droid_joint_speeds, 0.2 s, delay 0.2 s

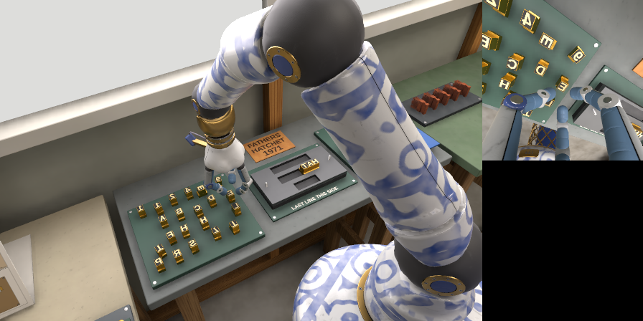R joints -22 30 -31 111 16 45 96, 480 -38 55, -3 -6 -100, -40 -91 6, 26, tips 0 -21 147, 18 10 147, -18 10 147. Torso joints 528. Base. Camera 89 346 665, 49 -53 -69, -78 -63 -6

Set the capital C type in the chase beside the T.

[-0.16, 0.20, 0.07, -0.30, 0.05, 0.12, 0.25, 0.82, 0.000, 0.000, 0.000, 0.000, 0.000, 0.000, 0.000, 0.000, 0.000, 0.000, 0.000, 0.000, 0.00]
